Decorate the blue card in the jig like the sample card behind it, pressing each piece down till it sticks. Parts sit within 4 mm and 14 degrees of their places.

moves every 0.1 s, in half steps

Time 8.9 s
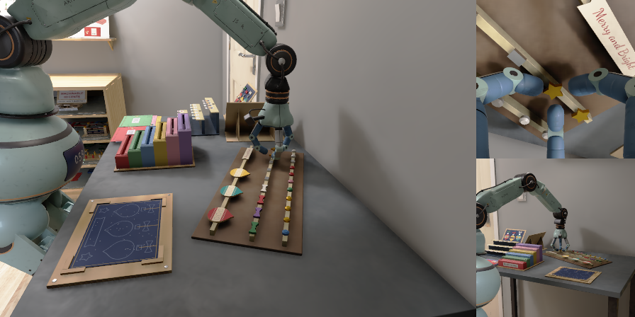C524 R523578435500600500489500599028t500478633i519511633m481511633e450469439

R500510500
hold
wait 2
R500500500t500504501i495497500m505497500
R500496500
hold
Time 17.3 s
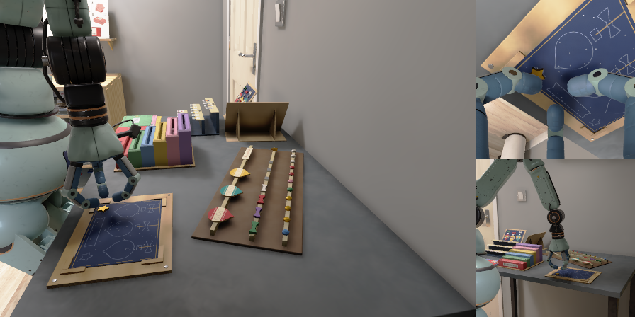C524 R437572368505600492549491413028t500477634i519511632m481511632e413435407

R548448539501496502500
R565448551501494502500
R576460561503496501500
R582474567503496501500
R583486568504494502500
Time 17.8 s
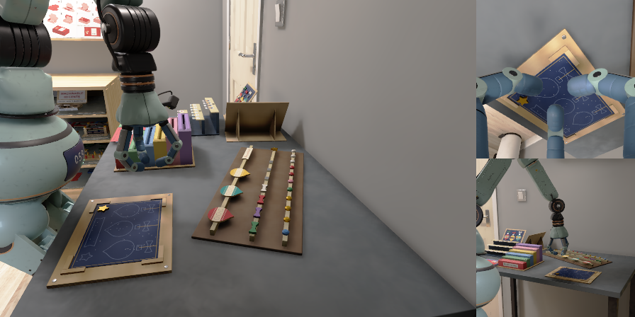C524 R456562384504600494552493415028t500478633i519511632m481511632e413430419

R583496568
R584502570503496501500
R582506571503494501500
R581508570503494501500
R582508571503494501500
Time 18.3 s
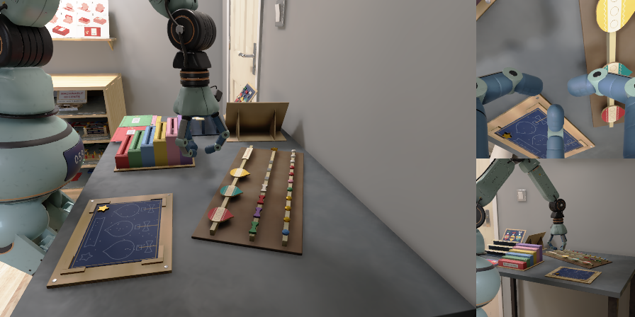C524 R476563400502600495556495417028t500478633i519511632m481511632e423436426

R580508571503494501500
R581508572503494501500
R579508573503494501500
R577508574502494499500
R577508574503494498500
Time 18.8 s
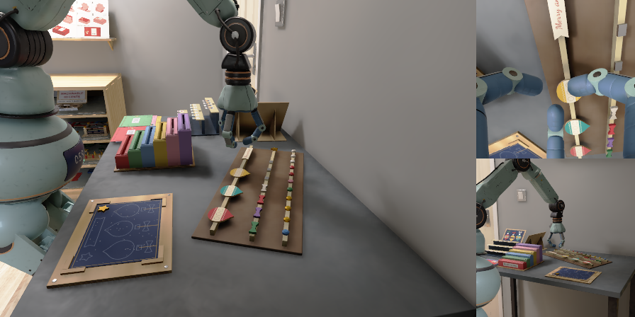C524 R500565422501600497561497421028t500478633i519511632m481511632e434445434

R577508574504492500500
R576510573503492501500
R574510574503494501500
R567508566503496501500
R559506557502496499500
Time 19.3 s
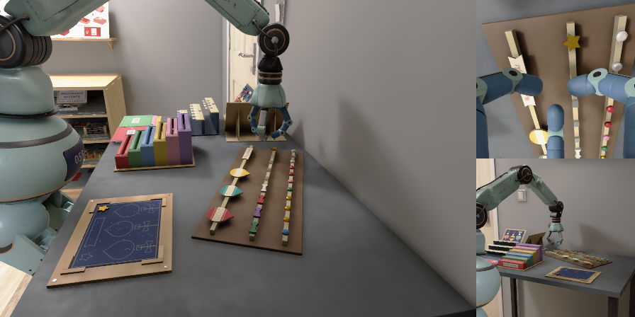C524 R518567439499600499565500424028t500478633i519511632m481511632e445459442

R544504543502496499500
R530504529502496499500
R514502515
hold
hold
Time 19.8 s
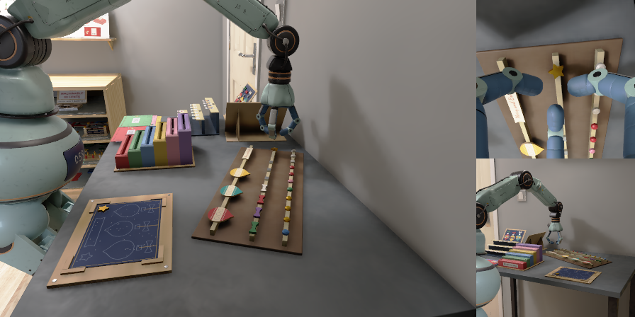C524 R525568446500600500567500426028t500478633i519511632m481511632e448466445

hold
hold
hold
R502520499
R502540499
R503542501
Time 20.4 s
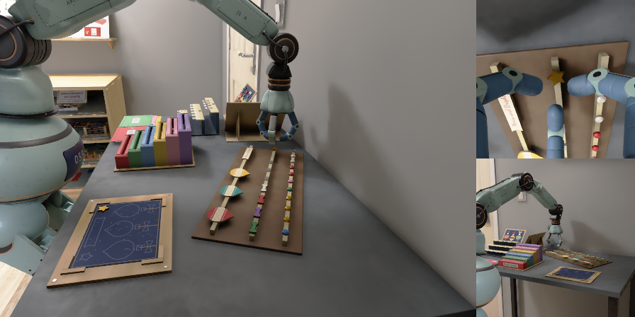C524 R525573446500600500567500426028t500478633i519511632m481511632e449468445

R503532501
R500522500
R500516500
R500512500
R500508500
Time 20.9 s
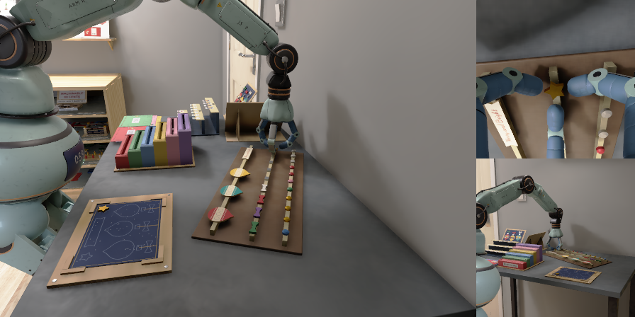C524 R526578446500600500567500426028t500478633i519511632m481511632e451472445

R500504500
R500502500
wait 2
Rt500505500i496498500m504498500
hold
Rt500505500m504498500
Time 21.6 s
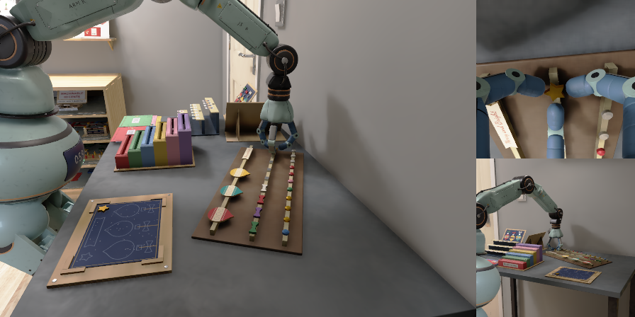C524 R526578446500600500567500426024t500480633i517510632m483510633e451472445

Rt500504500i496498500m504497500
Rt500504500i496498500m504498500
Rt500499500i499499500m501499500
Rt500501499i497498498m503498498
Rt500502498i496497497m504498497
Rt500504498i495497497m505497497
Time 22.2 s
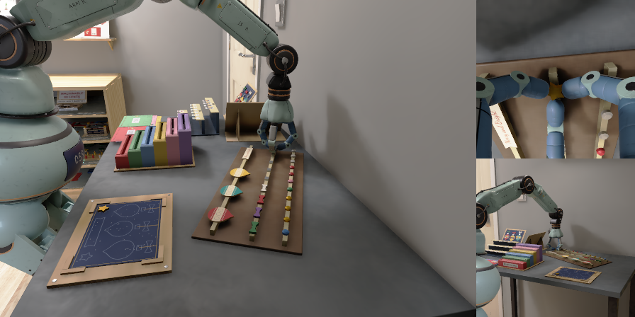C524 R526578446500600500567500426015t500484632i514508633m487507632e451472445

hold
Rt500502499
Ri496498498m503498498
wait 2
R500496500
R500490500
R500480500
R499472498500502500500
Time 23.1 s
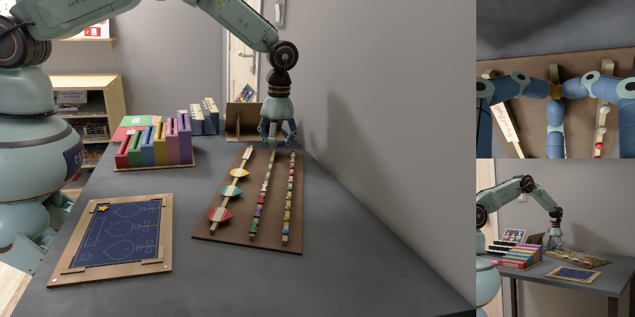C524 R526575446500600500567500426015t500485632i513508633m487507632e451471445

R489464486500512500500
R478458472500526500500
R464456454500538500500
R453462440500546500500
R444476429500554500500
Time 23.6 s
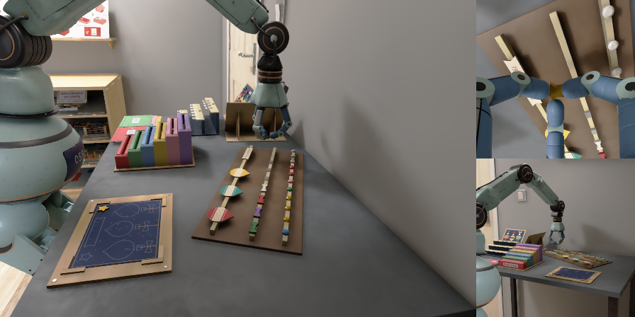C524 R517565435501600500540500409015t500485632i513508633m487507632e444458440

R438492423500558500500
R436504420499560503500
R436510417499558503500
R436514417500558500500
R436512420500558500500i495498497m504498497
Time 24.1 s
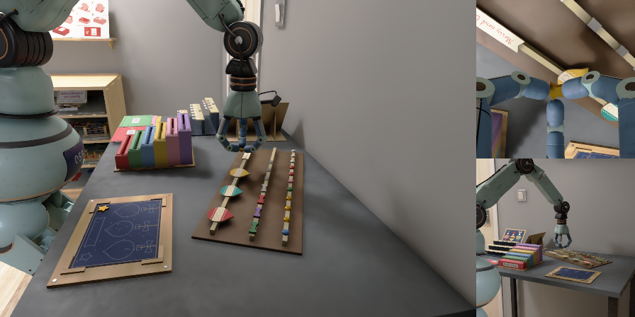C524 R499567413501600501486501401015t500485632i513508633m487507632e436448430

R436510420498558501500i495497496m505498497
R435506418498556501500i494497496
R435502418498556501500
R436496420500558500500
R436494420500558500500
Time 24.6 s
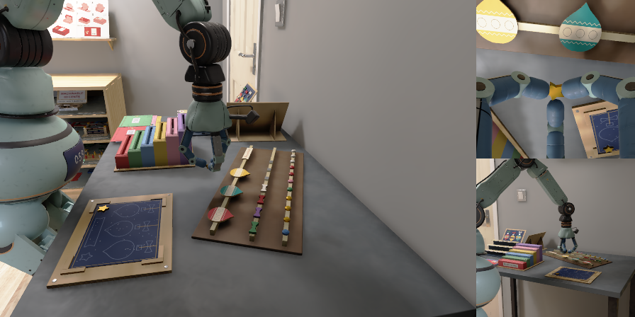C524 R481568391501600500436501423015t500485632i513508633m487507632e429443420

R434492416498556501500
R434492416499556503500
R435494418501558502500
R435498418500558500500
R435500418498558501500
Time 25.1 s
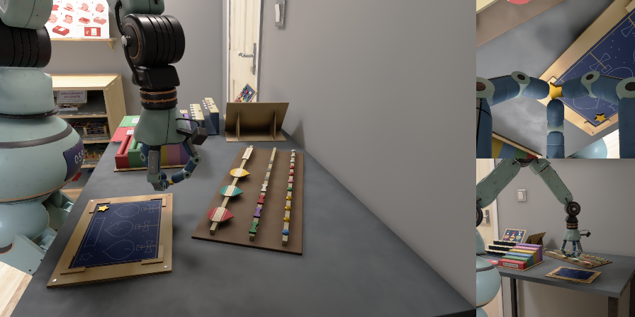C524 R465566372501600501408501462015t500485632i513508633m487507632e421439410

R435504418498558501500
R435508418498558501500
R436514420498558501500
R436518420500558500500
R442518430500550500500
